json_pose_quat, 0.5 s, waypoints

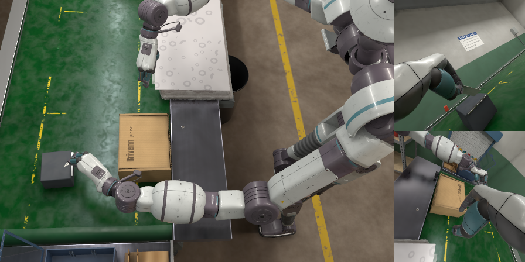R 720 -213 236, 0 -3 -100, 32 95 -3, 30, tips 21 23 153, 22 93 155, 8 55 93. L 980 117 163, 66 -43 -61, -50 35 -79, 0, tips 21 -51 151, 25 -66 154, 9 -56 79. Base. Camera 692 777 1480, -10 -51 -85, -100 5 8
{"right": {"position": [0.720, -0.213, 0.236], "rotation": [0.000, 0.163, 0.986, -0.016], "gripper": 0.030, "thumb": [0.021, 0.023, 0.153], "index": [0.022, 0.093, 0.155], "middle": [0.008, 0.055, 0.093]}, "left": {"position": [0.980, 0.117, 0.163], "rotation": [0.212, -0.421, 0.793, -0.387], "gripper": 0.000, "thumb": [0.021, -0.051, 0.151], "index": [0.025, -0.066, 0.154], "middle": [0.009, -0.056, 0.079]}, "base": [0.000, 0.000, 0.000]}

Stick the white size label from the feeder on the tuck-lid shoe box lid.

{"right": {"position": [0.719, -0.213, 0.236], "thumb": [0.022, 0.023, 0.153], "middle": [0.009, 0.055, 0.093]}, "left": {"position": [0.980, 0.117, 0.164], "rotation": [0.212, -0.422, 0.793, -0.386], "thumb": [0.025, -0.057, 0.149], "index": [0.026, -0.059, 0.150]}}
